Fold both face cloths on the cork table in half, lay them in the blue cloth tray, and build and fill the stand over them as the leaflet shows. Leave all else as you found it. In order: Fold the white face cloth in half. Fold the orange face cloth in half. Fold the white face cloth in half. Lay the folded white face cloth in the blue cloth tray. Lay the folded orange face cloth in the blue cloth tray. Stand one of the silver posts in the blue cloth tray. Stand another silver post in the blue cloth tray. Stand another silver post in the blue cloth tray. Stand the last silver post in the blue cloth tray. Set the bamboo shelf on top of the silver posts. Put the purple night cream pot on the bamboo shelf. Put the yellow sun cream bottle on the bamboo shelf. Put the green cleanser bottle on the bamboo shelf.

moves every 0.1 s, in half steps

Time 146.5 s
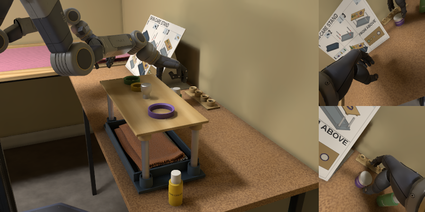C525 R513611548520598508591479536082t515498624i524596626m507595626r490540566l479539559e441562465 L440603583500600499406500465034t515478625i521429625m504428625r487428622l472426609e355562529

hold
hold
hold
R499522498t500506501i500497500m500496500
R499542498498498501500i500496500
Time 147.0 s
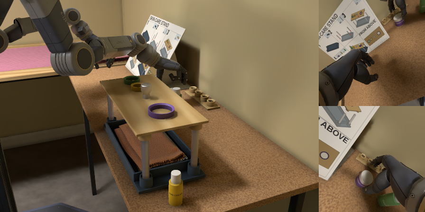C525 R513614548519598507591479536078t515501624i524594626m507593626r490540566l479539559e441562465 L440603583500600500406500465034t515478625i521429625m504428625r487428622l472426609e355562529

R499546498t500506501m500496500
R500538500t500503500i500496500m500496500
R499522498t500499500i499500500m500500499
R499506498t500502500i500499500m500498500
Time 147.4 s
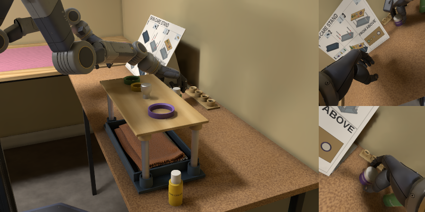C525 R513621548519598507591480537071t515504625i524591626m507590625r490540566l479539559e441562467 L440603583500600499406500465034t515478625i521429625m504428625r487428622l472426609e355562529

Rt500501500i500498500
Rt500504500i500498500m500497500
Rt501510500i500495500m500494499r500500497l500500498
Rt500501500i500497500m500496500r500501500l500500501
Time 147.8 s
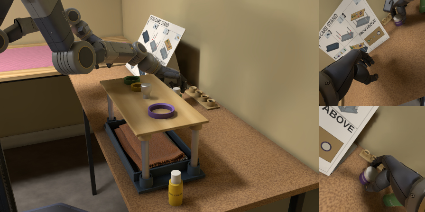C525 R513621548519598507591480537061t515510625i524587626m507586625r490540565l479539559e441562467 L440603583500600499406500465034t515478625i521429625m504428625r487428622l472426609e355562529

Rt500502499i500496499m500495500r500500501l500500501
Rt500502499i500496499m500495500l500500501
Rt500502500i500496500m500495500
Rt500504500i500494500m500495500
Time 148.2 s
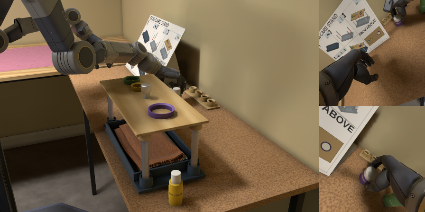C525 R513621548519598507591480537055t515512624i524583625m507580625r490540566l478539560e441562467 L440603583500600499406500465034t515478625i521429625m504428625r487428622l472426609e355562529

Rt500504500i500494500m500495500
Ri500495500m500495500
Rt500499500i500495500m500501500
Rt500504500i500499501m500498500r500500499
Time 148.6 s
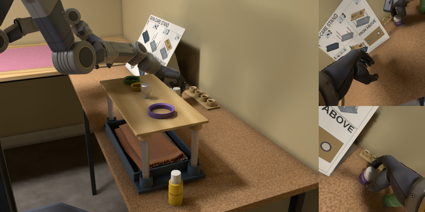C525 R513621548519598507591480537051t515512624i524577625m507578625r490540566l478539560e441562467 L440603583500600499406500465034t515478625i521429625m504428625r487428622l472426609e355562529

Rt500510499i500497500m500496499r500500498l501500498
Rt501517498i499495499m500493498r500500497
Rt501515498i499494499r500500497l501501497
R499496498t501516498i499492499m500491498r500500497
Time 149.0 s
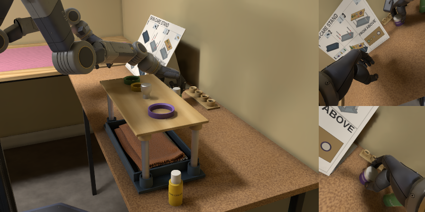C525 R513621548519598507591480537048t515514624i524578625m507578625r490540563l479540557e441562467 L440603583500600499406500465034t515478625i521429625m504428625r487428622l472426609e355562529

R499480498r500500497l501500497
R500462493502502499500r500500497l500500498
R503442477r500500497l500500498
R505428462r500500497l500500498
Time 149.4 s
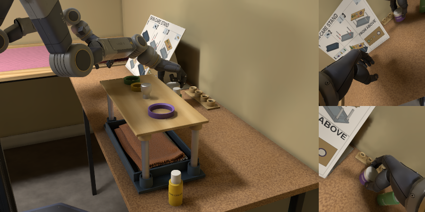C525 R514612545520598508591479536048t515514624i524577625m507577625r490540560l479540554e440563464 L440603583500600499406500465034t515478625i521429625m504428625r487428622l472426609e355562529

R507418446
R510416435r500501498l500501498
R510414433
R511414434
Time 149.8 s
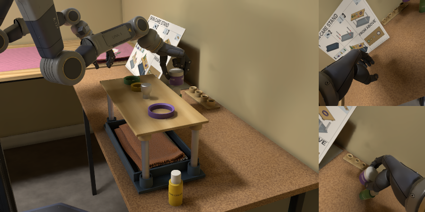C525 R516593532520598508591479536048t515514624i524577625m507577625r490541558l479541552e436565457 L440603583500600499406500465034t515478625i521429625m504428625r487428622l472426609e355562529

R511414434r499501499l500501499
R510414433
R507418430
R504426425m500493499r500501499
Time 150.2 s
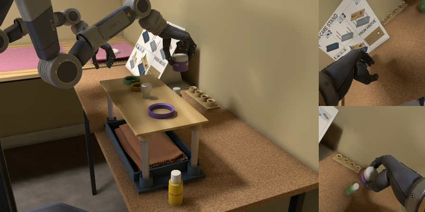C525 R518576517520598508591479536048t515514624i524577625m507577625r490541557l478542552e434566454 L440603583500600499406500465034t515478625i521429625m504428625r487428622l472426609e355562529

R497442415
R490460403
R480478398
R476492395
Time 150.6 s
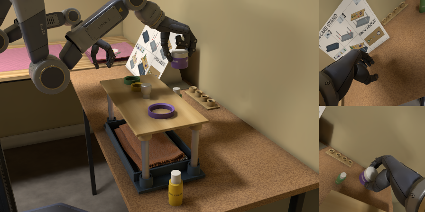C525 R516568499520598508591479536048t515514624i524577625m507577625r490542556l478542551e428567450 L440603583500600499406500465034t515478625i521429625m504428625r487428622l472426609e355562529

R476498395
R474500396
R473500395
R473500395
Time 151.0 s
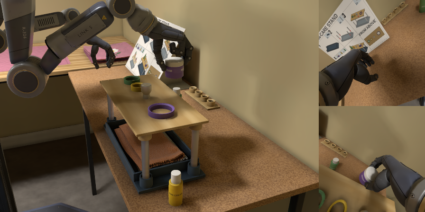C525 R510568473520598508591479536048t515514624i524577625m507577625r490542556l478542551e416568447 L440603583500600500406500465034t515478625i521429625m504428625r487428622l472426609e355562529

R474500396
R474498396
R475498394
R474498396
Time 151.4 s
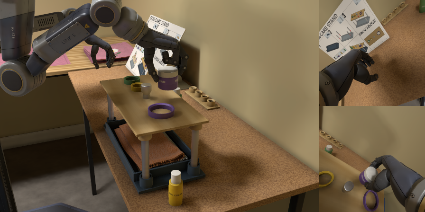C525 R505568450520598508591479535048t515514624i524577625m507577625r490542556l478542551e411568449 L440603583500600500406500465034t515478625i521429625m504428625r487428622l472426609e355562530

R476500402
R479502412
R484512439
R489520467
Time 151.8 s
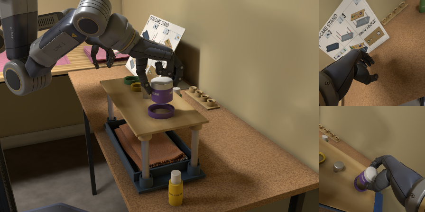C525 R501570434520598508591479536048t515514624i524577625m507577625r490542556l478542551e414568450 L440603583500600500406500465034t515478625i521429625m504428625r487428622l472426609e355562530

R494516487
hold
hold
hold
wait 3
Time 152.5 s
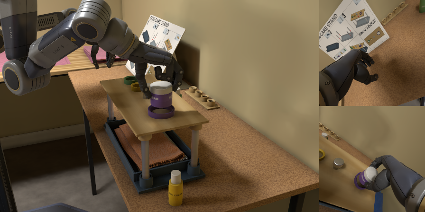C525 R501572433519598508591479536048t515514624i524577625m507577625r490542556l478542551e414568450 L440603583500600500406500465034t515478625i521429625m504428625r487428622l472426609e355562530

hold
R496504500
R496510500
R497518499
R498522501
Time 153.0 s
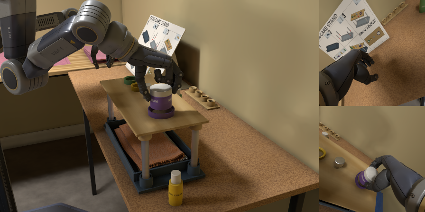C525 R501574433519598508591479536048t515514624i524577625m507577625r490542556l478542551e412568451 L440603583500600500406500465034t515478625i521429625m504428625r487428622l472426609e355562530

R498522501
R497520499
R497512499
hold
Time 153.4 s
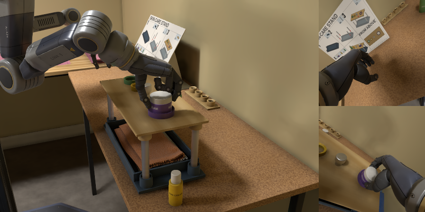C525 R501578433519598508591479536048t515514624i524577625m507577625r490542556l478542551e409567451 L440603583500600500406500465034t515478625i521429625m504428625r487428622l472426609e355562530

hold
Rt501512499i499495499m500494499r500501500
R497496499t500504500i500498500m500498500
Rt500499500i500501500m500501500r500499500
R497494499t500498500i500502500m500502500r500499500
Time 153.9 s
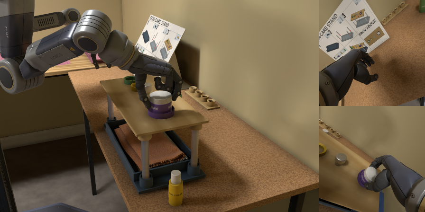C525 R501578433519598508591479536050t515513625i524578625m507578626r490542556l478542551e409567451 L440603583500600500406500465034t515478625i521429625m504428625r487428622l472426609e355562530

R498486501t500497500i500504500m500504500
R499476498t500496500i500505500m500504500
R500460488t500490500i500511500m500511500r500499504l500499501
R501450471499504503500t500492500l501498505
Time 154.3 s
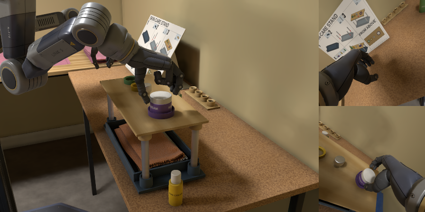C525 R501573432520598508591479536061t515508625i524584626m507583626r490541557l478541552e413568451 L440603583500600500406500465034t515478625i521429625m504428625r487428622l472426609e355562530

R511470444498508508500t500495500r500499507
R524500429497512511500r500500505l500499503
R545526447497514511500r500500504l500500502
R557538479498512508500l500500502
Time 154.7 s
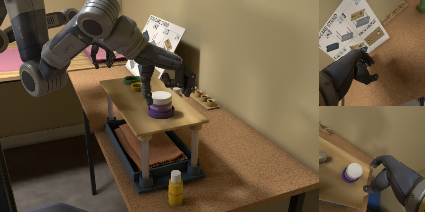C525 R507572420513599505595486528072t515503625i524590625m507590626r490540564l478539556e427567447 L440603583500600500406500465034t515478625i521429625m504428625r487428622l472426609e355562529

R554534500499508505500r500500502
R538524505498506504500l500500502
R519512505
hold
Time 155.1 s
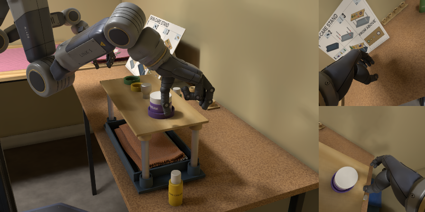C525 R516578420510599503597490524072t515503625i524590625m507590626r490540566l478539559e431567446 L440603583500600500406500465034t515478625i521429625m504428625r487428622l472426609e355562529

R498500501l501500501
hold
B499500500
B491501500
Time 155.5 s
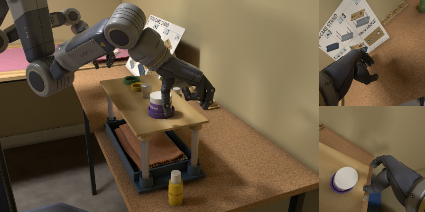C525 R516578420510599503597490524072t515503625i524590625m507590626r490540566l479539559e430567446 L440603583500600500406500465034t515478625i521429625m504428625r487428622l472426609e355562529

R497498499 B476502501
B461502502
B455502502
B458502501
